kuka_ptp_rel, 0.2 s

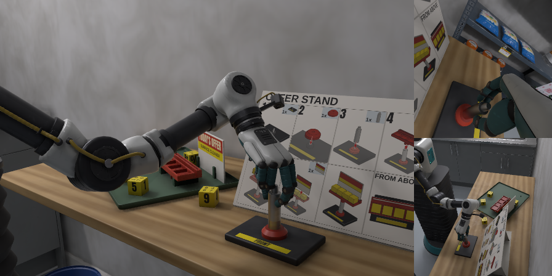R joints 40 21 67 -22 -108 85, 496 -504 100, 0 0 -100, -27 -96 0, 26, tips 14 26 124, 23 66 126, 6 66 126, -10 43 56, -22 42 51. Torso joints 389. Base. Camera -181 -928 424, 73 64 -25, 65 -76 -4

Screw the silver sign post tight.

PTP_REL {A1 -7.72, A2 4.10, A3 11.97, A4 9.04, A5 7.04, A6 -16.01}
GRIP(27.7)
SET_index({index_x 0.6, index_y 1.0, index_z 0.0})
SET_middle({middle_x 0.0, middle_y 1.1, middle_z 0.0})
SET_ring({ring_x -0.3, ring_y -1.0, ring_z 2.9})
SET_little({little_x -0.4, little_y -1.0, little_z 1.9})
